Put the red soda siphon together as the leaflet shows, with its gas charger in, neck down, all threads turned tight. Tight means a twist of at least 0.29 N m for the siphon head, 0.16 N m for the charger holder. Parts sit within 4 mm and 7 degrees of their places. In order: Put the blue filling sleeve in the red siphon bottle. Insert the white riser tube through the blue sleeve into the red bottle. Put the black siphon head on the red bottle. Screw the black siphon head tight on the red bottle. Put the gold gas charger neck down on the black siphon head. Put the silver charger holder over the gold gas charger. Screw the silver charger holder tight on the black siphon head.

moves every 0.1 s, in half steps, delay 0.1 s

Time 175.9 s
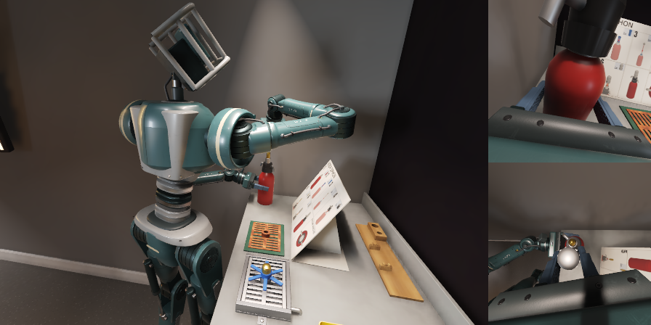C518 R532562513496588547600500507033e573523424 L537620518597518482482500402083e413608501

hold
hold
R500500500
hold
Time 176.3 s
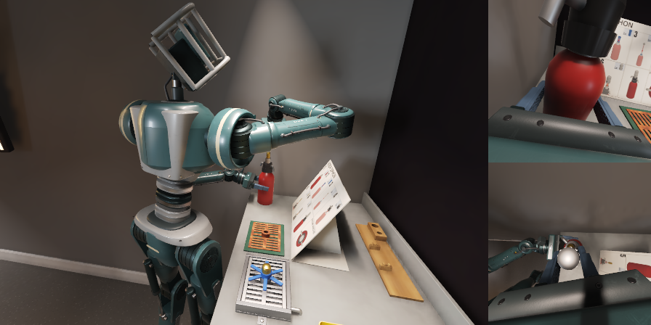C518 R533562515496588547600499509033e573524425 L537620518597518482482500402083e413608501

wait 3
R499500506
R499504513
R498510519
R498518521
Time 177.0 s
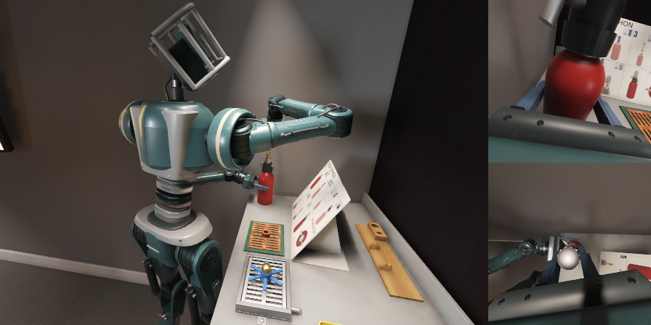C518 R533563517497588547600499509033e573524427 L537620518597518482482500402083e413608501

R498528514
R499534508
R498536504
R500536500
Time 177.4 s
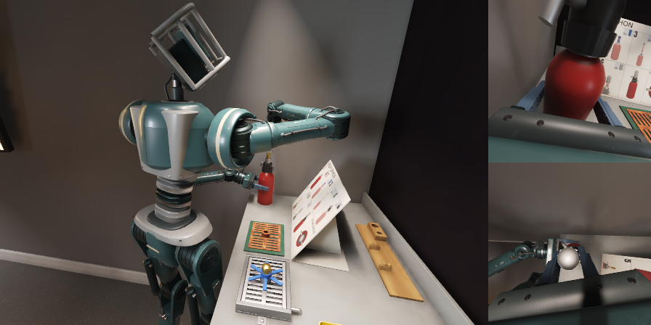C518 R533568520497588547600499509033e573526430 L537620518597518482482500402083e413608501

R500532500
R500528500
R498522499
R500516500
